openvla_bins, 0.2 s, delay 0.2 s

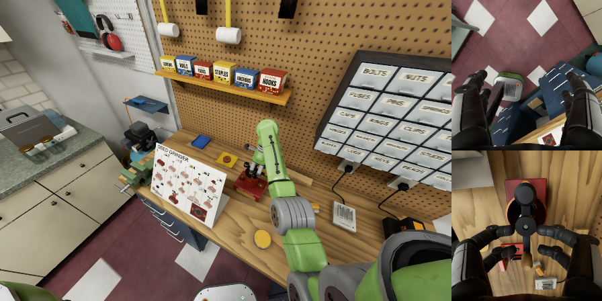R 163 99 767, 0 71 70, 53 -59 60, 31, tips 19 -25 130, 18 22 130, -18 25 130, -18 -25 131. L -678 387 378, 0 71 70, -25 -68 69, 126, tips 18 74 147, 18 -74 147, -18 -74 147, -18 74 147. Base. Head -6 44. Camera 798, 0 -71 -70

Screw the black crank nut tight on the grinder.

128 128 128 128 128 128 69 128 128 128 128 129 129 128 128 128 128 128 128 128 128 127 128 128 128 255 128 128 128 128 128 128 128 128 128 128 128 128 128 128 128 128 128
